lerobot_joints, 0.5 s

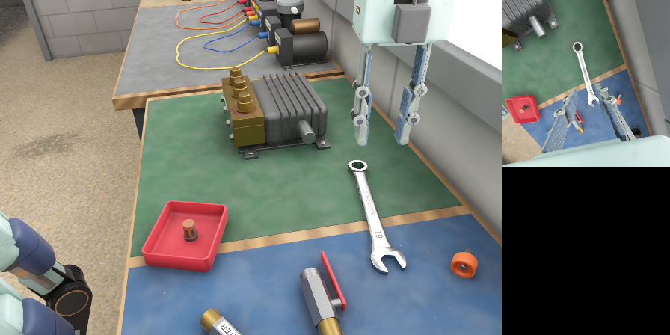R joints 20 60 -32 55 28 72 77, 575 -368 1002, 0 0 -100, 84 -55 0, 40. Torso joints 431. Base. Camera 200 -681 1275, 39 71 -58, 86 -51 -6
{"j1.pos": 20.0, "j2.pos": 59.8, "j3.pos": -31.8, "j4.pos": 54.7, "j5.pos": 28.3, "j6.pos": 72.1, "j7.pos": 76.5, "grip.pos": 29, "t1.pos": 430.6, "forward.pos": 0.0, "left.pos": 0.0, "turn_left.pos": 0.0}

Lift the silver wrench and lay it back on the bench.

{"done": true}
